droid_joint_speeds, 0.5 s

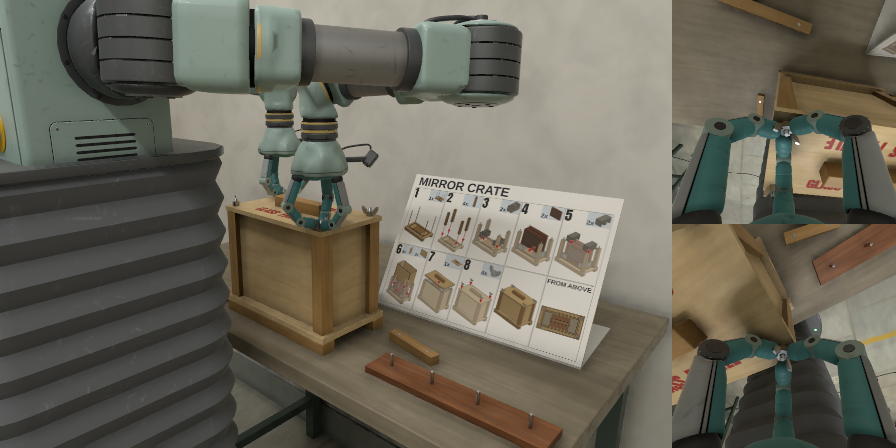R joints 87 38 -95 132 -129 105 30, 359 -137 1026, 0 0 -100, -85 -52 0, 11, tips 0 -15 132, 11 6 132, -12 6 130. L joints 97 28 -108 102 -113 89 -5, 487 113 1026, 0 0 -100, 62 -79 0, 8, tips 0 15 132, 8 -7 132, -8 -5 133. Torso joints 477. Base. Camera -227 -738 1261, 70 67 -26, 69 -72 -1

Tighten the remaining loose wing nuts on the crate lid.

[-0.29, -0.02, 0.37, 0.01, -0.28, 0.42, 1.87, 1.00, 0.000, 0.000, 0.000, 0.001, -0.003, 0.000, 0.000, 0.000, 0.000, 0.13, -0.06, -0.19, -0.03, 0.18, -0.18, -2.07, 1.00, 0.000, 0.000, 0.000, 0.001, 0.002, 0.003, 0.000, 0.002, -0.001, 0.000, 0.000, 0.000, 0.000]
